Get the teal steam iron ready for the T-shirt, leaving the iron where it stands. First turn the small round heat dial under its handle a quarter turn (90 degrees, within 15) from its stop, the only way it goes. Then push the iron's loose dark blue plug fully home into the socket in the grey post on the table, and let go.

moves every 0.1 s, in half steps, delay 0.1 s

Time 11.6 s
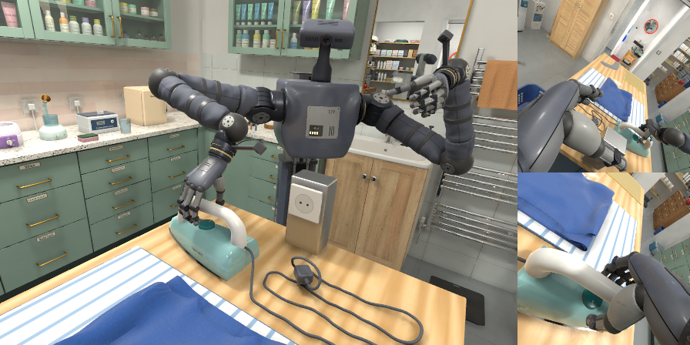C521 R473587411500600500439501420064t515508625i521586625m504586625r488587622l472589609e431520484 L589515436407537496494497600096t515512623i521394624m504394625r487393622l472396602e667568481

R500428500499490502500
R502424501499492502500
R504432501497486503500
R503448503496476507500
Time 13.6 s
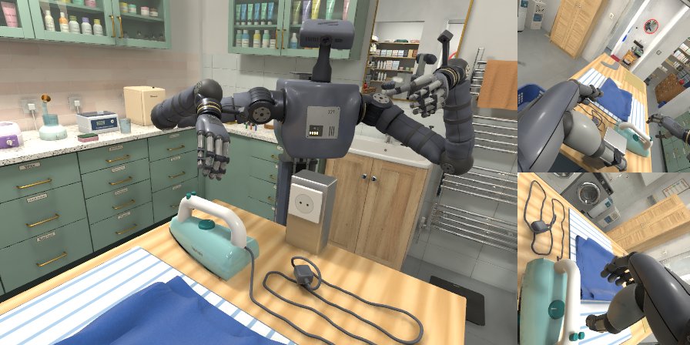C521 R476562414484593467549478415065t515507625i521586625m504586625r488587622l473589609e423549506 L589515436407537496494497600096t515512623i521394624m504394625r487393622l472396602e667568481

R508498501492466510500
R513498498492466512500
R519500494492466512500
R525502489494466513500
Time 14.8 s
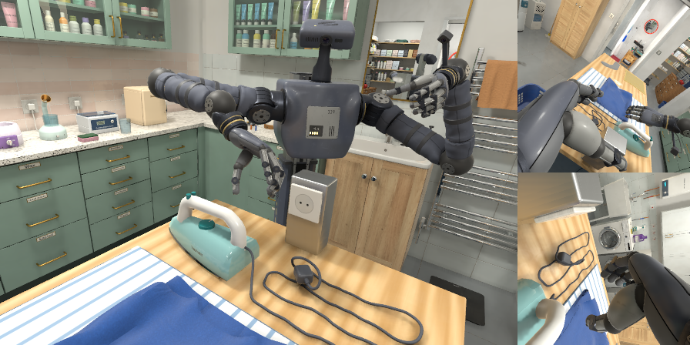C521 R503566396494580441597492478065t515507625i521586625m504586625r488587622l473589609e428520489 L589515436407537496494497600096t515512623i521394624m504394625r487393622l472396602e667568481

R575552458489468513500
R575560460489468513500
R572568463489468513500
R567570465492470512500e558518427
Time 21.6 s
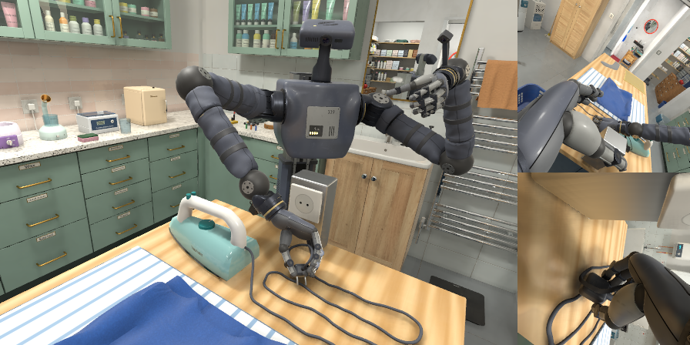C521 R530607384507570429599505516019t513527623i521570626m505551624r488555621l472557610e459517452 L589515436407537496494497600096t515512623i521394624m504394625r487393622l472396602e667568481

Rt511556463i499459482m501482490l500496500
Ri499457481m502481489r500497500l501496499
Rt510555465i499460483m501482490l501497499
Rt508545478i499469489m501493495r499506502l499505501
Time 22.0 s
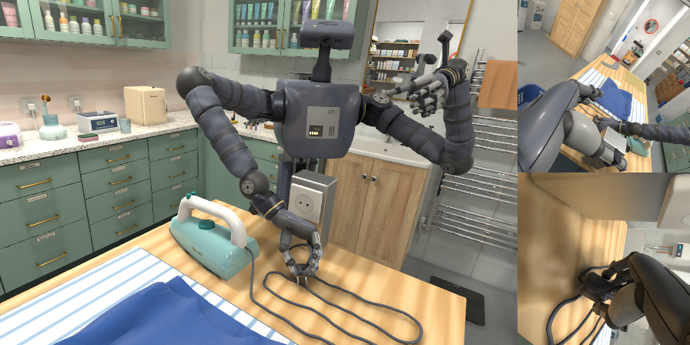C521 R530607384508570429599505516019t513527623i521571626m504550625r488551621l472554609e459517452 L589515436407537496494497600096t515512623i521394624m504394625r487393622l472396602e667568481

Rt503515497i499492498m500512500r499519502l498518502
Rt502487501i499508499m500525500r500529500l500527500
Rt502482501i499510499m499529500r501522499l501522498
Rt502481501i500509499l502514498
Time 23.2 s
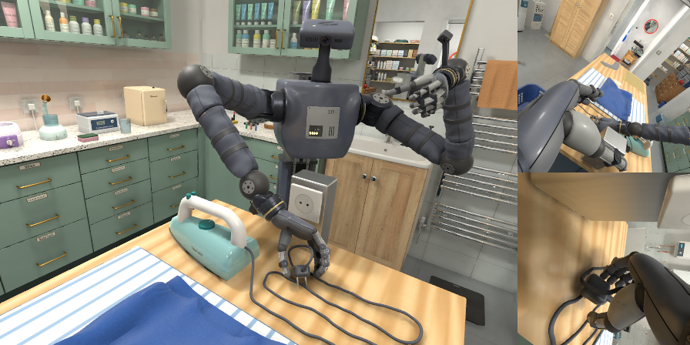C521 R530607385507572431599505515055t515512624i521582625m504581625r487582621l473584609e460516451 L589515436407537496494497600096t515512623i521394624m504394625r487393622l472396602e667568481

R499506516520504503500e561450487
R499506515520504503500e541468493
R498506512518502504500e516490497
R496504507
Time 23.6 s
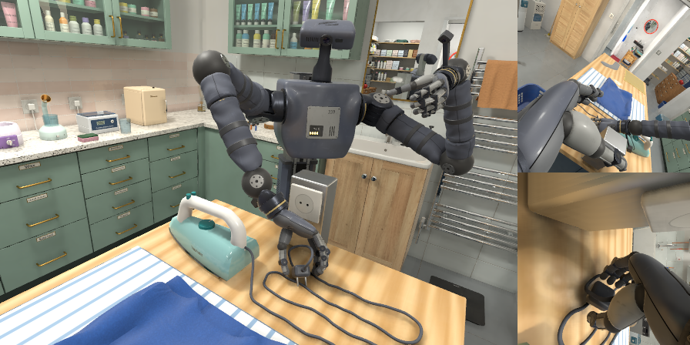C521 R530609389504581442599505514055t515512624i521582625m504581625r487582621l473584609e471507449 L589515436407537496494497600096t515512623i521394624m504394625r487393622l472396602e667568481

hold
hold
hold
R501500498503504497500t500504500i500496500m500496500r500496500l500496500
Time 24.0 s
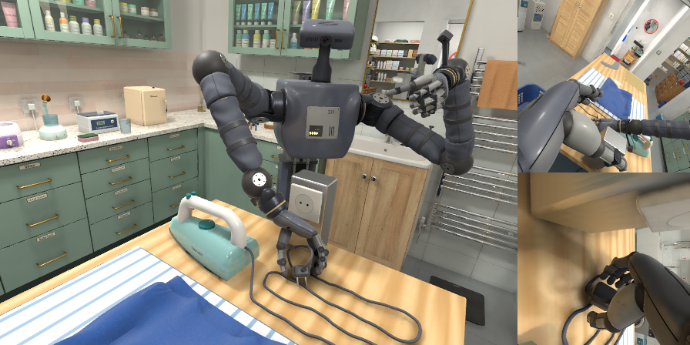C521 R530609389503583444599505514055t515512624i521582625m504581625r487582621l473584609e471507449 L589515436407537496494497600096t515512623i521394624m504394625r487393622l472396602e667568481

R499500496504506495500t500508500m500498500r500494500l500494500
Rt502528494i500486498m500492498r500494500l500494500
Rt500504500i500495500m500495500r500495500l500495500
Ri500496500m500495500r500495500l500495500
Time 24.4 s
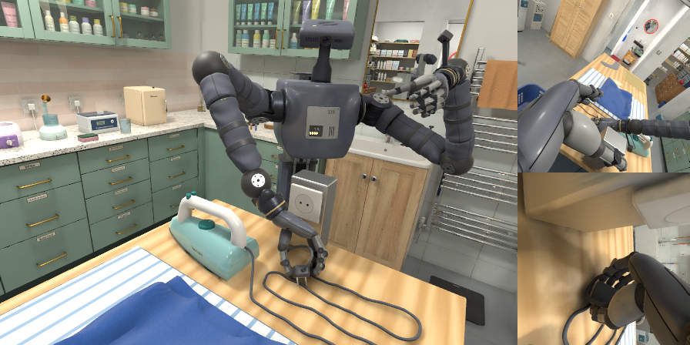C521 R530610389504584445599503511033t516527623i521574625m504576624r487576621l473578609e471507449 L589515436407537496494497600096t515512623i521394624m504394625r487393622l472396602e667568481

Rt500504500i500496500m500499500r500495500l500496500
Rt503533489i500483496m500492498r500496500l500496500
Rt507553472i499472490m500486495
Rt508554466i499467487m501483494r501490498
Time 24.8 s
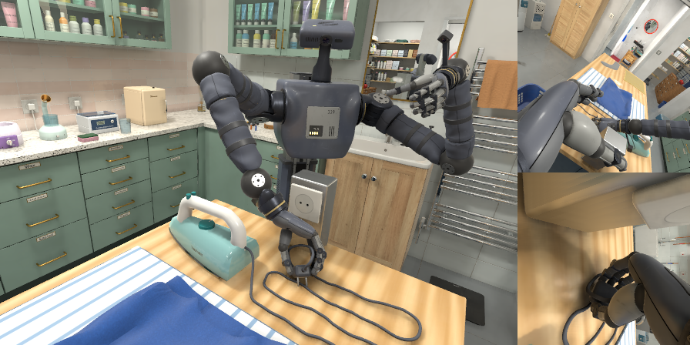C521 R530609389504583445599503511031t516527623i521572625m504573625r487572622l473573609e471507449 L589515436407537496494497600096t515512623i521394624m504394625r487393622l472396602e667568481

Ri499465486m501482494r501489497l500498500
Ri500463485m501481493l500497500
Rt506552466m501482494r501490497
Rt505552465
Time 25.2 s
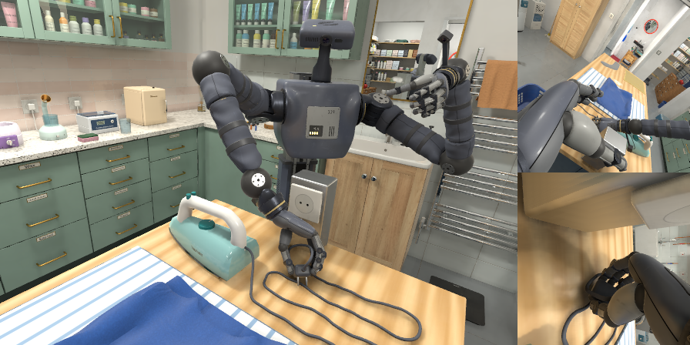C521 R530609389504583445599503511029t518529624i522573625m504572625r487570621l473570609e471507449 L589515436407537496494497600096t515512623i521394624m504394625r487393622l472396602e667568481

hold
R500498500
R500490500e492496506
R500478500
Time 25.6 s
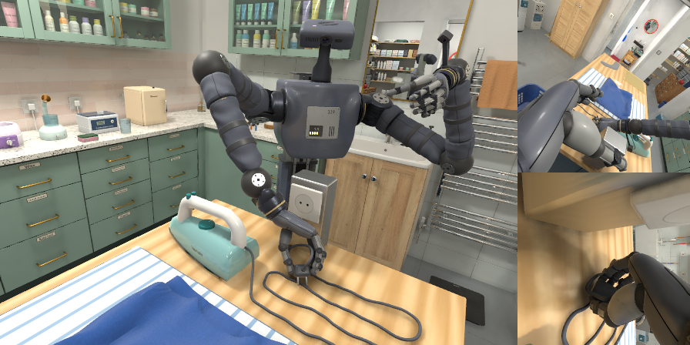C521 R530609389504584445599503511029t518529623i522573625m505572625r487570621l473569609e471507449 L589515436407537496494497600096t515512623i521394624m504394625r487393622l472396602e667568481

R500462500
R500454500e503464516
R502458501e497472516
R500470500
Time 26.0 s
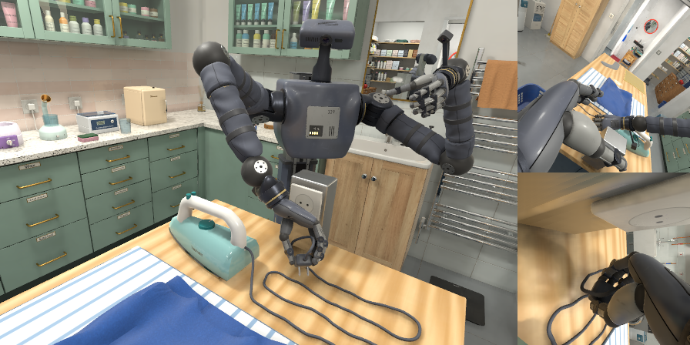C521 R530601388504583445599503511029t518529623i522573625m505572625r487570621l473569609e470502452 L589515436407537496494497600096t515512623i521394624m504394625r487393622l472396602e667568481

R498484499
hold
Rt504552465
hold
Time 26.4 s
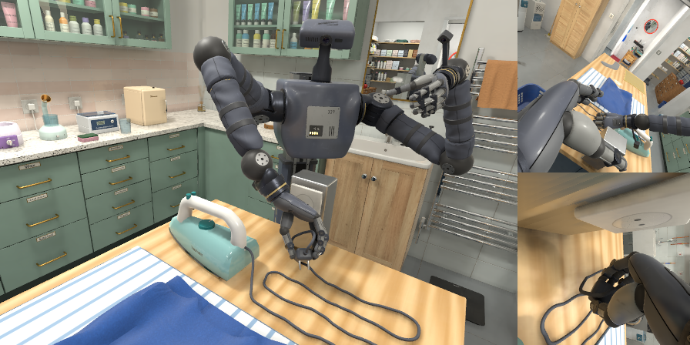C521 R530598389504584445599503511029t518529623i522573625m505572625r487570621l473569609e471499453 L589515436407537496494497600096t515512623i521394624m504394625r487393622l472396602e667568481

R502498501
R503488499505504497500e494498504
R501476496514508496500e494494506
R500462494521514494500e495488509
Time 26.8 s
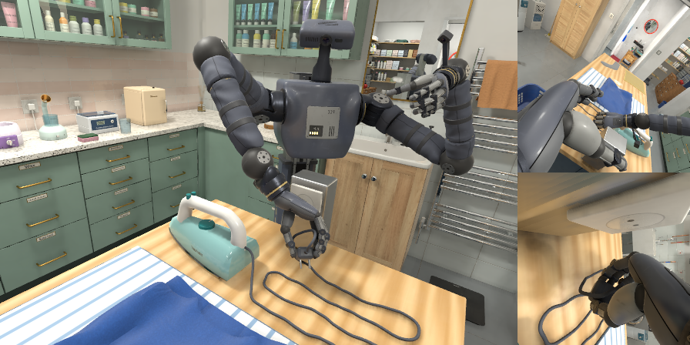C521 R530597388504585448600501509029t518529623i522573625m505572625r487570621l473569609e470499453 L589515436407537496494497600096t515512623i521394624m504394625r487393622l472396602e667568481

R500454494526518492500e499486510
R503448497530520491500t503552466e501484511
R506446500532520494500e501484511
R509442505532520494500e501484511
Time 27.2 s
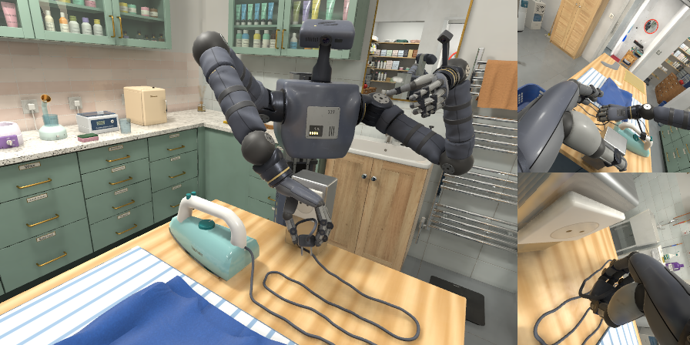C521 R530587388504594465600495497029t517529624i522573625m505572625r487571621l473569609e470496456 L589515436407537496494497600096t515512623i521394624m504394625r487393622l472396602e667568481

R513440511532520492500e500484513
R516438516530520491500e500482513
R518438521530520491500e497482514
R520438523530520491500e498484512
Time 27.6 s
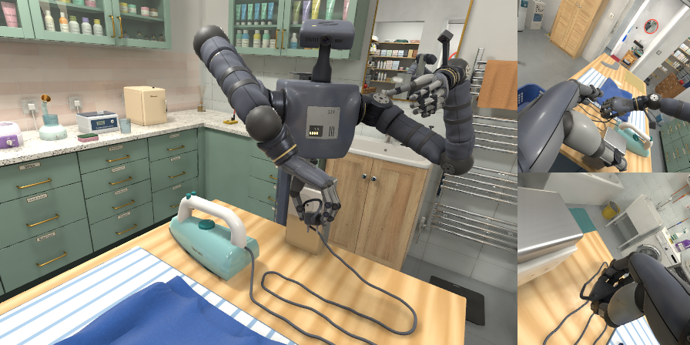C521 R534574391506599487598492481029t517529624i522573625m505572625r487571621l473569609e470492458 L589515436407537496494497600096t515512623i521394624m504394625r487393622l472396602e667568481

R521438524532520492500e500486513
R521440524532520492500e501488511
R523444525530520491500t508556462i498463485m500479493r501492498l500498500e499488510
R527454532530520491500l500497500e499490508
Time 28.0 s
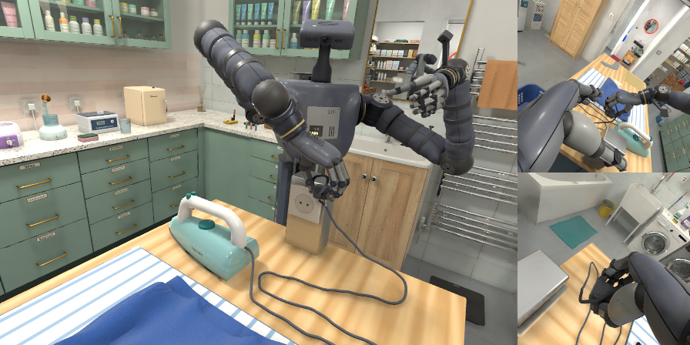C521 R538561397512599509593492464029t517529624i522573625m505572625r487571621l473569609e469489461 L589515436407537496494497600096t515512623i521394624m504394625r487393622l472396602e667568481

R531466540530518493500e497492508
R526478547530516491500e487502508
R516486547528516491500e470512509
R490494543525510489500e452524511
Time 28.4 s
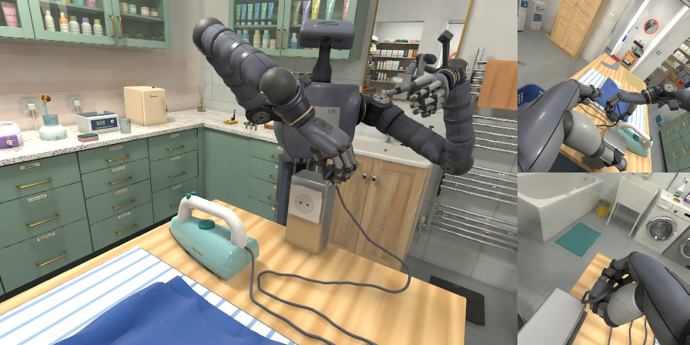C521 R545554407521593529587496451029t519529624i522573625m504572625r488570621l473566609e468487463 L589515436407537496494497600096t515512623i521394624m504394625r487393622l472396602e667568481

R463500536518504489500e446528516
R452504530518502489500e447530518
R452506528519500487500e453532516
R462508525525498483500e462532506
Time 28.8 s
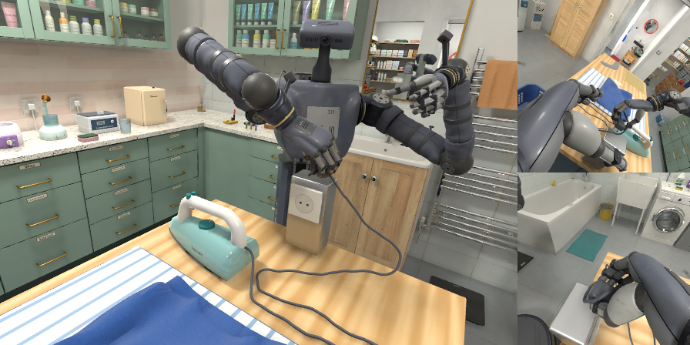C521 R538554415530586542585496447029t519529624i522573625m504572625r488570621l473566609e457493467 L589515436407537496494497600096t515512623i521394624m504394625r487393622l472396602e667568481

R471510522527500482500e475530500
R482510515524500485500
R490508511519500487500
R496502507511500493500
